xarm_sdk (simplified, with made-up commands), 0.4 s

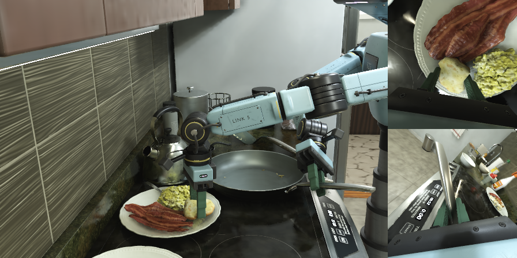R 307 371 73, 3 90 -43, 61 32 73, 18. L 605 421 35, 2 5 -100, 39 -92 -3, 57. Camera 467 1276 517, 15 -94 -30, -99 -15 -4
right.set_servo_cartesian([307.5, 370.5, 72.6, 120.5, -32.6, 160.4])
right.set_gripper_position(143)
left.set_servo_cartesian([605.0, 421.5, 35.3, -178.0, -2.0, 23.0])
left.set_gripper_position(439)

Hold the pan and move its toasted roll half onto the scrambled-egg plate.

right.set_servo_cartesian([306.8, 370.2, 72.7, 121.1, -32.6, 160.4])
right.set_gripper_position(4)
left.set_servo_cartesian([605.0, 421.5, 29.3, -178.0, -2.2, 23.0])
left.set_gripper_position(438)
